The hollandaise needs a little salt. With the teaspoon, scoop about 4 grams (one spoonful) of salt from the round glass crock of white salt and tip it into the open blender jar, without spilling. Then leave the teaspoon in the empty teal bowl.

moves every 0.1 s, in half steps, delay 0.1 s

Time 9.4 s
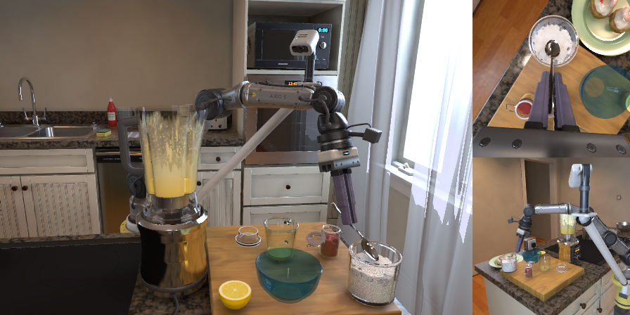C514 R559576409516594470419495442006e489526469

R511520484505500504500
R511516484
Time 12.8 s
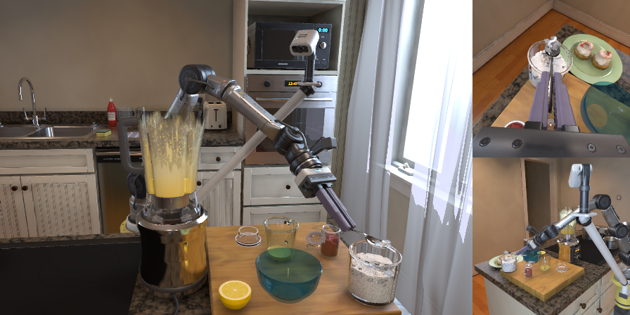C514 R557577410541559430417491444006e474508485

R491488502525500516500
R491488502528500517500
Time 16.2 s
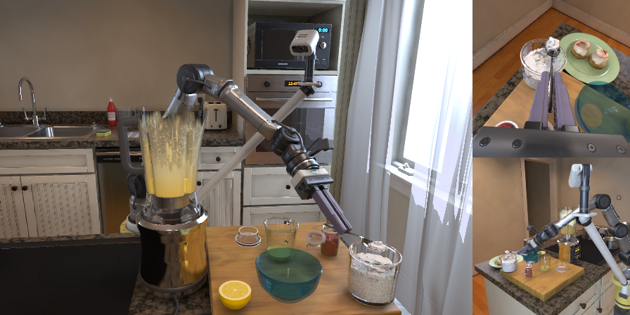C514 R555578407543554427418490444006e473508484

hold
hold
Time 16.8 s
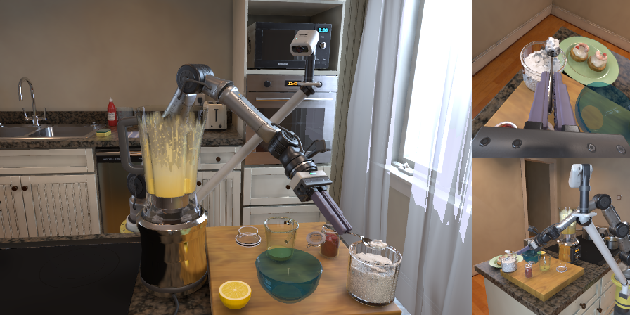C514 R555578407543553427417490444006e473508484

R500494500508500507500
R501492502516502511500
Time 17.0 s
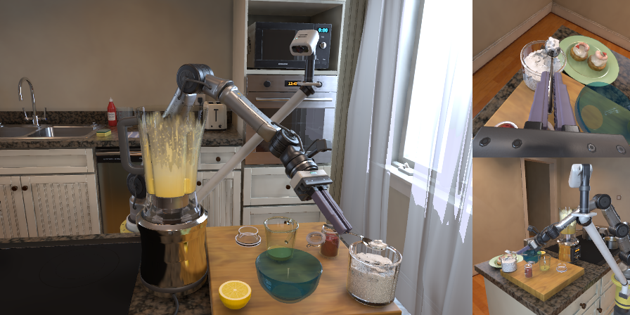C514 R555577407542556428418490444006e473508484

R501490502519502512500
R503490505521500514500
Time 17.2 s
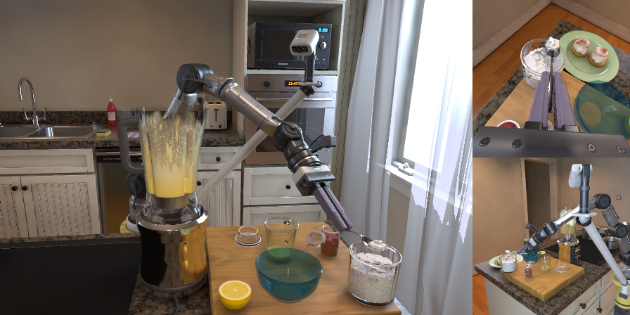C514 R556576408538563432417490444006e473508483

R503488505526498518500
R505488506529498521500
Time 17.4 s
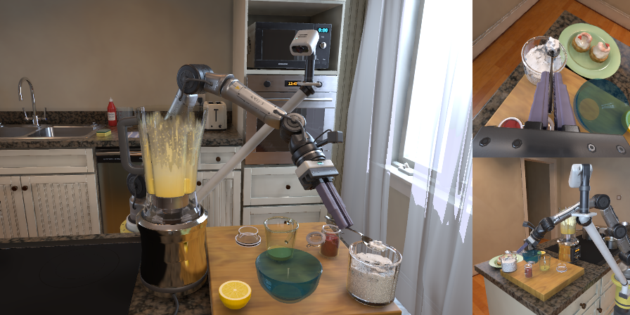C514 R556575408534571438418490443006e474509482

R507488504531498522500
R508488502533500522500
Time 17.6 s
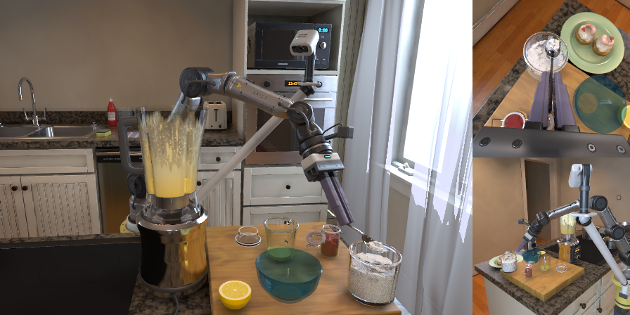C514 R557573408526583450419490441006e477512479

R508488500531500522500
R509490498530500519500
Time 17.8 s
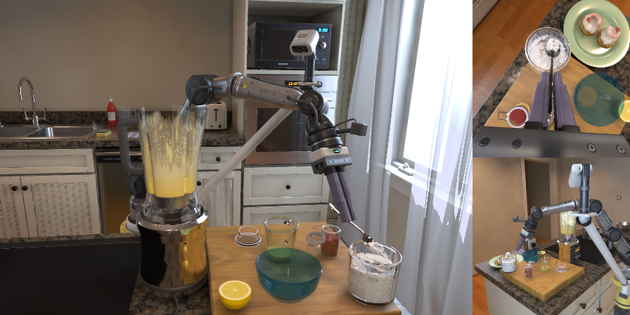C514 R557572408521588458420491441006e483518474

R507492498523500515500
R502496499514500510500
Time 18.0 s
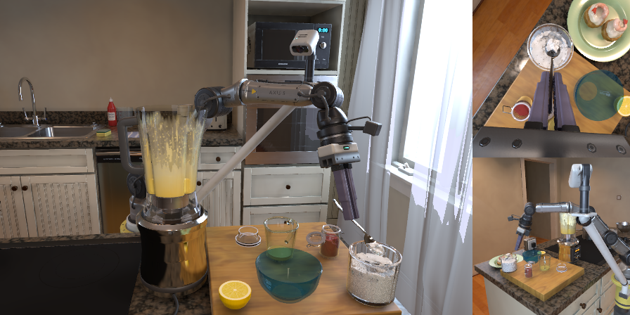C514 R558571408516593467421492440006e489526469

R505494497508500507500
R505494497508500507500
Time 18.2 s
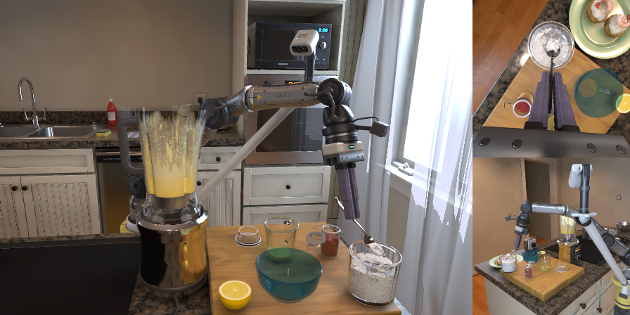C514 R559571408513594470421492439006e492531466

R502498501508500507500
hold
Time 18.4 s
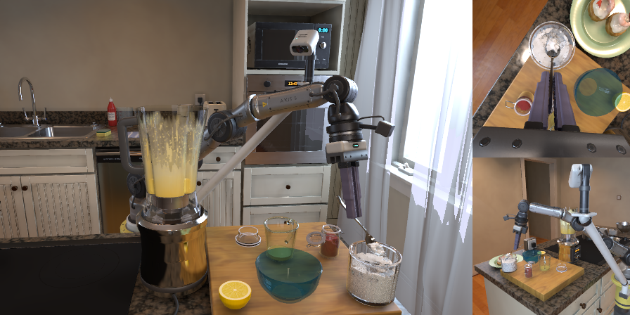C514 R559571408511596473421492439006e497540462

R500500500
R503498497495500496500
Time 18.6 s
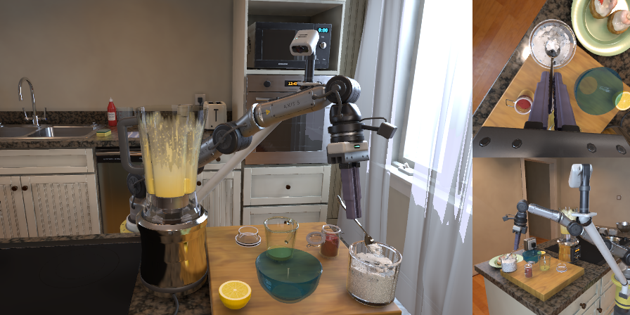C514 R559571408510596474421492439006e498542462

R500502500492500493500
R496500505490500491500
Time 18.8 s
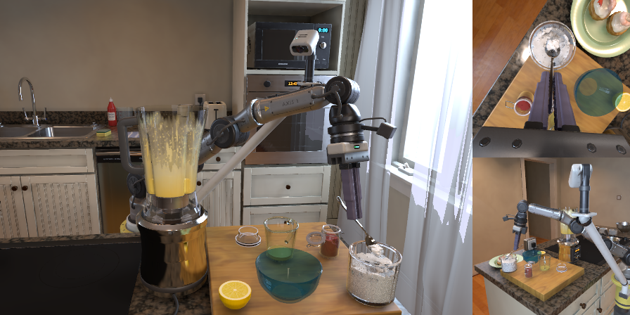C514 R559571408512595471421492439006e494534465

R496502505488500492500
R497504503482500489500
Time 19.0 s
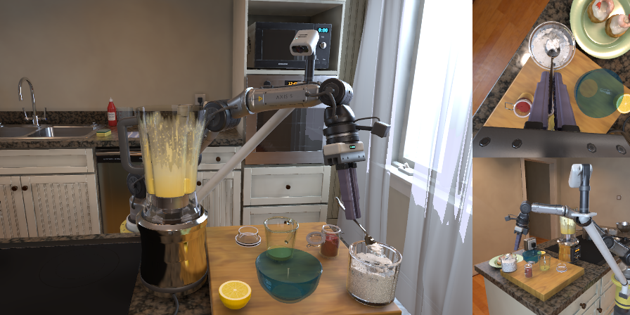C514 R559571409515593467421491439006e489527469

R496508505474500482500
R494510505469500478500
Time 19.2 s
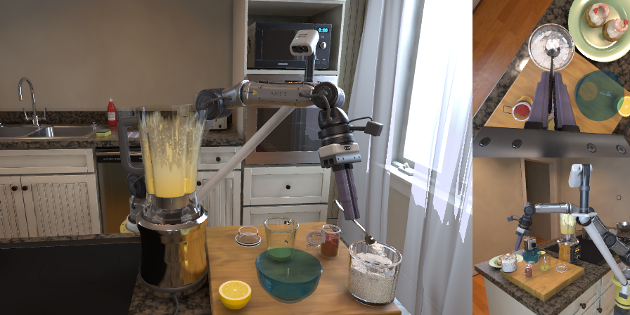C514 R558572409521588458420491440006e483519474

R496514505469500478500
R499516502469500478500
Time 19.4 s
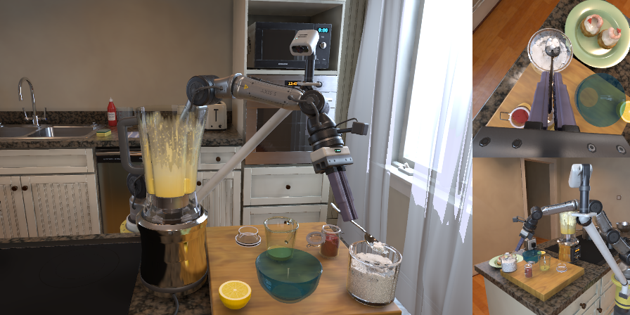C514 R558573409528580448419490442006e478513479

R500516500467500478500e473482530
R500516500469500478500e479496523
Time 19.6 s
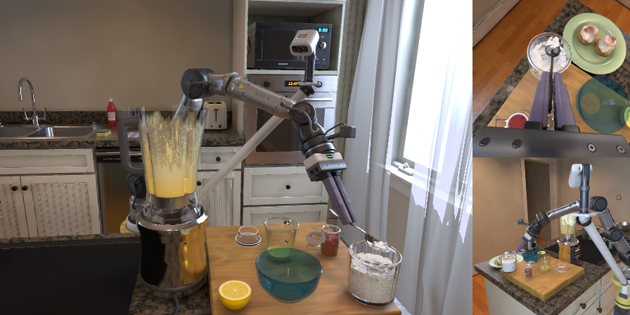C514 R558575409535570438419490443006e475510483

R500516500473500480500e487510517
R502512499478500483500e490518514
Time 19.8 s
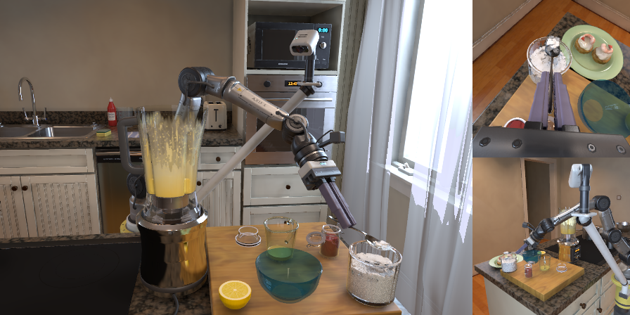C514 R558577409540561431418490444006e474510484

R502510499482500489500e491528510
R502504499490500493500e490530507
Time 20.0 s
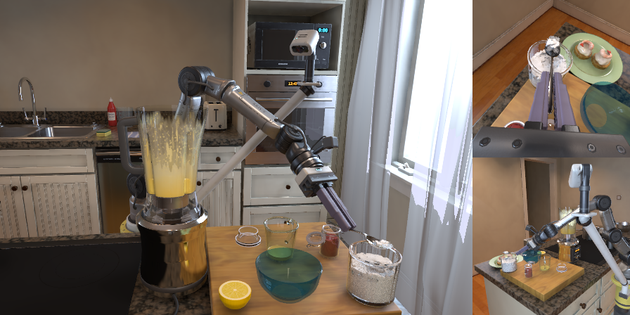C514 R558578409542554427418490444006e474510485

Re488530507
Re486530506
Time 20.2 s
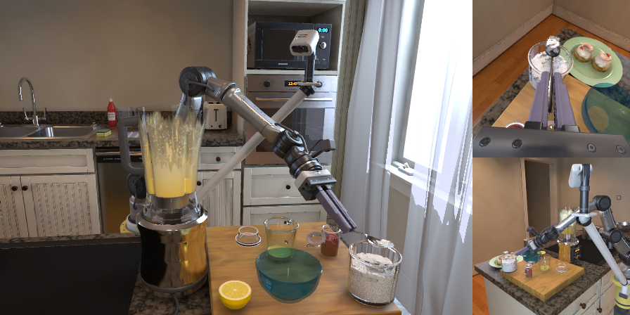C514 R558578409543552427417490444006e475510485

Re486530506
Re486530506
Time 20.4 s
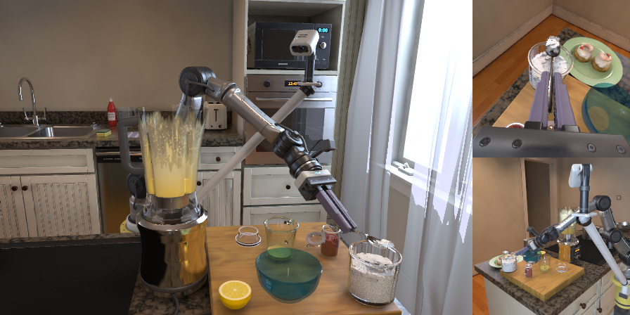C514 R558578409543552427417490444006e475510485

hold
hold
R496494499497500497500
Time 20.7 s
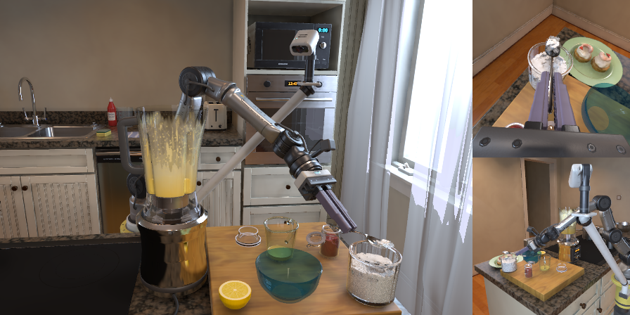C514 R558578409543552427417490444006e475510485

R493488502495500496500
R486478504493502496500
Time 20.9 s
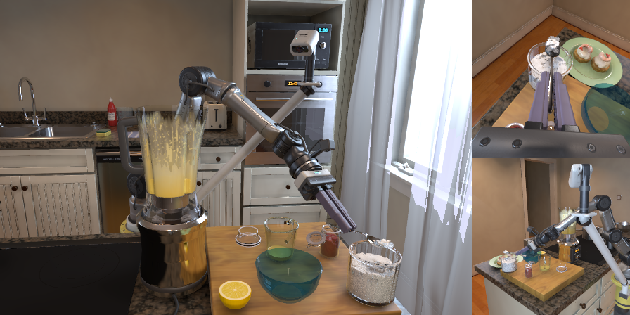C514 R558577409544551426417491445006e474509485

R477468506493502496500
R464456510493504494500
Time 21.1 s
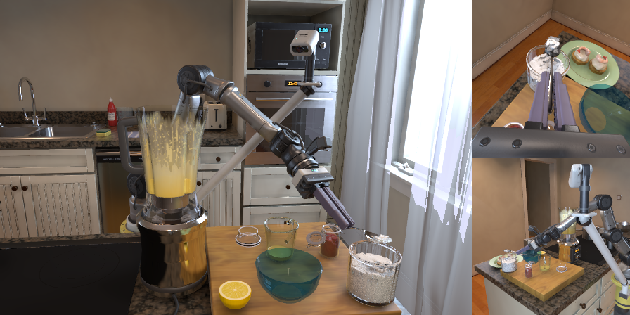C514 R555573410544547424417490446006e471508487

R452446513493508494500e457466525
R443440517495510496500
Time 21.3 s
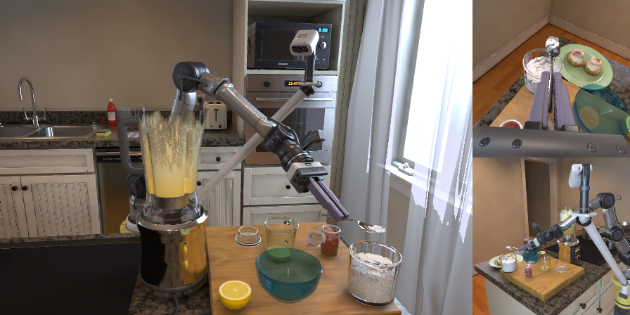C514 R551569411544545422415491447006e466504490

R436436519498512499500
R434436520499512502500
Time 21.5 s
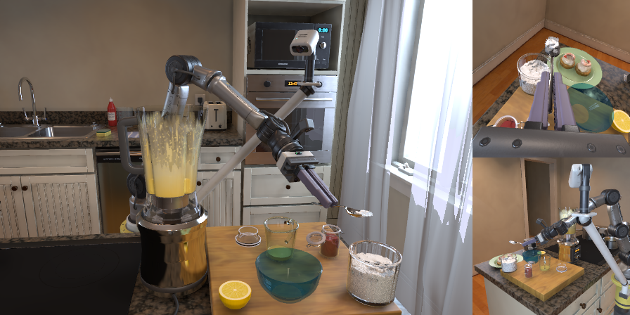C514 R545562413541543420413491451006e460500493

R432434520501514502500
R430434519502514501500
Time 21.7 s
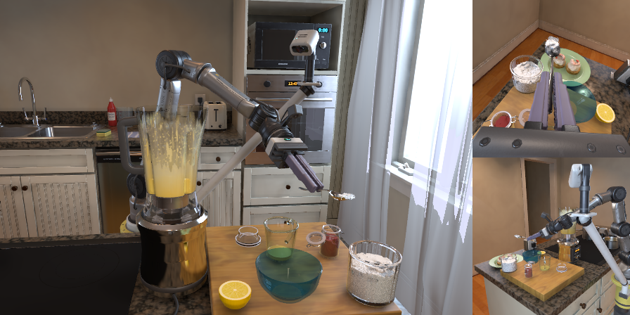C514 R537555415537543418411491455006e452498497

R429434521502514501500
R430436519500514500500
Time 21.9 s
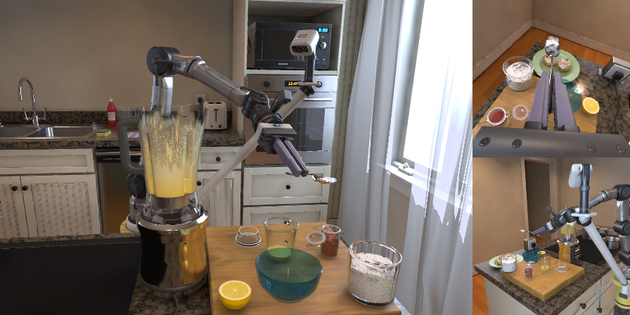C514 R530548417533544416409491460006e445496501

R432434520500514500500
R432434520502512501500
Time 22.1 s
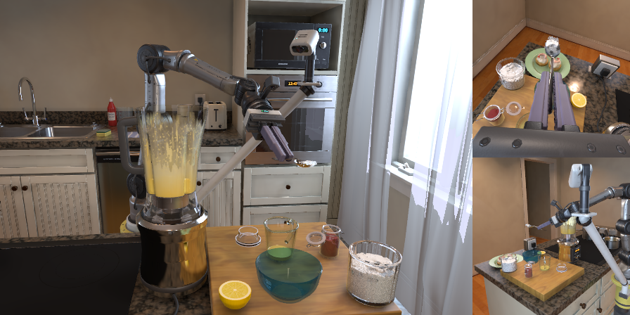C514 R522541420528544415407491464006e438495504

R432434520502512501500
R432434518499514502500
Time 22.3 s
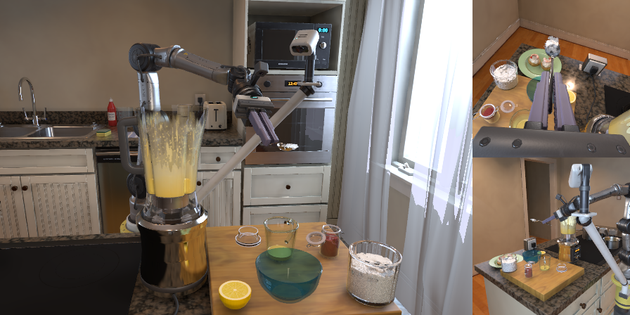C514 R514533422525545414406491468006e432495507

R432434520499514502500
R432436520502514501500
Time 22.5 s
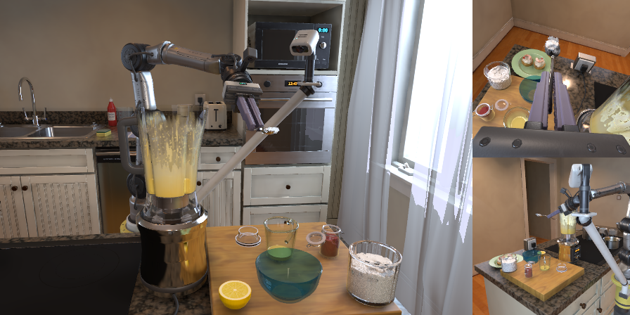C514 R507526424520545413404490473006e427495510

R430440517502514501500
R432450518502514501500
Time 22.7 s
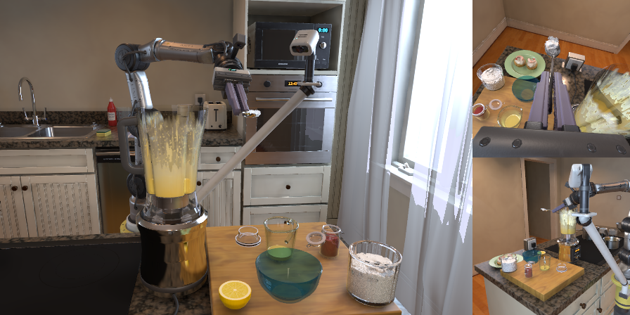C514 R499519426515546413403491478006e422496512

R434460520502512501500
R434474520504512501500
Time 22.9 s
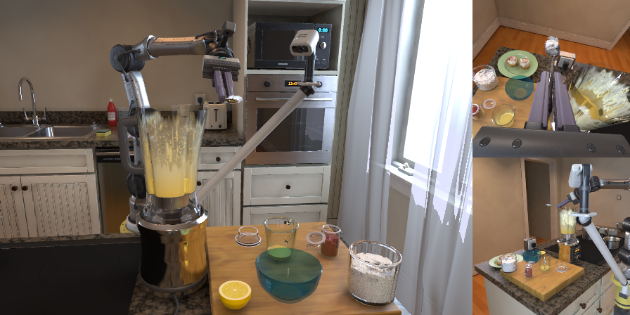C514 R490513429510547412402491484006e418496514

R436486521506512502500
R438496521506514500500
